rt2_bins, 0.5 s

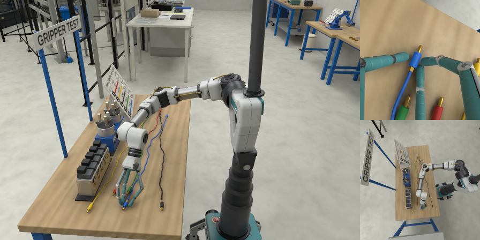R 569 185 14, 23 56 -80, 95 -29 7, 17, tips 0 -29 199, 7 4 200, -6 4 199. Base. Camera 386 1064 917, -6 -87 -49, -100 6 1

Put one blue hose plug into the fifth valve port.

0 128 128 125 128 128 128 232 128 131 128 126 127 128 130 127 128 128 128 128
